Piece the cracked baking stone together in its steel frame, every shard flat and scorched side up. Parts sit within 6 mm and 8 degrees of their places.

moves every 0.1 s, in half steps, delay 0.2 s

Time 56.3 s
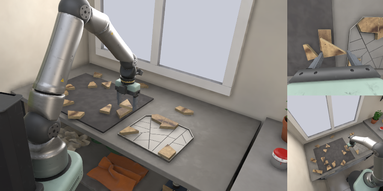C528 R490656513500600500587500451077e448538459

R521500448500440500500
R519500447500440500500
R521500448500440500500
R521500448500438500500
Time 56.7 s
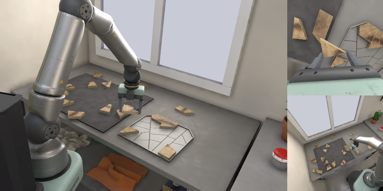C528 R494656503500600500599500489077e451536451

R521500448500438500500
R521500448500440500500
R519506450499442499500
R518510454500446500500
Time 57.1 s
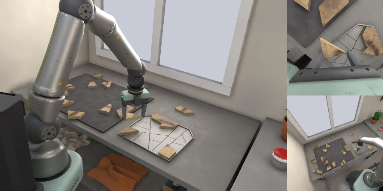C528 R499656490500600500591500541077e453534444

R515518460500456500500
R512528470500466500500
R505530483500478500500
R504526493
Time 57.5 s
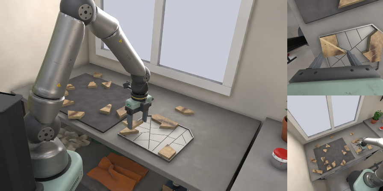C528 R503658480500600500571500571077e455534440

R501516499
R500508500
hold
hold
